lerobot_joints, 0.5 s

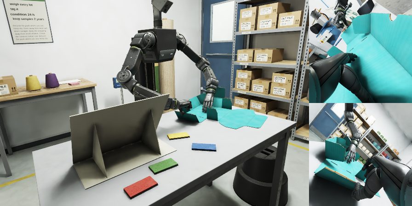R joints 0 46 -18 83 121 -59 -99, 416 -245 872, 19 49 -85, 29 80 52, 24, tips 13 15 89, 13 66 91, 5 37 63, -8 34 56, -18 33 50. L joints 40 29 -78 82 75 -39 -44, 427 22 804, 1 -2 -100, -13 99 -3, 81, tips 13 27 95, 20 -109 93, 2 -112 99, -13 -111 92, -33 -104 71. Torso joints 842. Base. Camera 960 -1264 1281, -59 75 -29, 80 60 -5
{"right_j1.pos": -0.2, "right_j2.pos": 45.6, "right_j3.pos": -17.7, "right_j4.pos": 82.6, "right_j5.pos": 120.6, "right_j6.pos": -58.5, "right_j7.pos": -98.7, "right_grip.pos": 30, "right_thumb_x.pos": 13.2, "right_thumb_y.pos": 15.0, "right_thumb_z.pos": 89.1, "right_index_x.pos": 13.3, "right_index_y.pos": 66.5, "right_index_z.pos": 91.2, "right_middle_x.pos": 5.1, "right_middle_y.pos": 36.8, "right_middle_z.pos": 62.6, "right_ring_x.pos": -8.2, "right_ring_y.pos": 33.5, "right_ring_z.pos": 56.0, "right_little_x.pos": -17.8, "right_little_y.pos": 33.0, "right_little_z.pos": 50.2, "left_j1.pos": 39.9, "left_j2.pos": 29.1, "left_j3.pos": -78.0, "left_j4.pos": 81.8, "left_j5.pos": 75.0, "left_j6.pos": -38.7, "left_j7.pos": -43.7, "left_grip.pos": 100, "left_thumb_x.pos": 13.0, "left_thumb_y.pos": 26.7, "left_thumb_z.pos": 95.2, "left_index_x.pos": 20.3, "left_index_y.pos": -108.7, "left_index_z.pos": 93.2, "left_middle_x.pos": 2.5, "left_middle_y.pos": -112.0, "left_middle_z.pos": 99.1, "left_ring_x.pos": -12.7, "left_ring_y.pos": -110.5, "left_ring_z.pos": 92.1, "left_little_x.pos": -32.5, "left_little_y.pos": -103.6, "left_little_z.pos": 71.1, "t1.pos": 842.4, "forward.pos": 0.0, "left.pos": 0.0, "turn_left.pos": 0.0}

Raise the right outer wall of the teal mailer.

{"right_j1.pos": -0.5, "right_j2.pos": 44.7, "right_j3.pos": -17.4, "right_j4.pos": 82.9, "right_j5.pos": 121.4, "right_j6.pos": -58.1, "right_j7.pos": -99.0, "right_grip.pos": 33, "right_thumb_x.pos": 15.0, "right_thumb_y.pos": 11.9, "right_thumb_z.pos": 89.9, "right_index_x.pos": 13.2, "right_index_y.pos": 66.7, "right_index_z.pos": 91.0, "right_middle_x.pos": 5.1, "right_middle_y.pos": 35.9, "right_middle_z.pos": 62.6, "right_ring_x.pos": -8.2, "right_ring_y.pos": 33.6, "right_ring_z.pos": 56.1, "right_little_x.pos": -17.6, "right_little_y.pos": 33.0, "right_little_z.pos": 50.3, "left_j1.pos": 39.7, "left_j2.pos": 28.2, "left_j3.pos": -78.3, "left_j4.pos": 79.8, "left_j5.pos": 75.8, "left_j6.pos": -38.8, "left_j7.pos": -45.1, "left_grip.pos": 100, "left_thumb_x.pos": 10.5, "left_thumb_y.pos": 21.4, "left_thumb_z.pos": 98.4, "left_index_x.pos": 20.2, "left_index_y.pos": -108.4, "left_index_z.pos": 93.3, "left_middle_x.pos": 3.2, "left_middle_y.pos": -103.5, "left_middle_z.pos": 104.0, "left_ring_x.pos": -12.6, "left_ring_y.pos": -109.9, "left_ring_z.pos": 92.4, "left_little_x.pos": -32.0, "left_little_y.pos": -103.3, "left_little_z.pos": 71.8, "t1.pos": 841.2, "forward.pos": 0.0, "left.pos": 0.1, "turn_left.pos": 0.0}
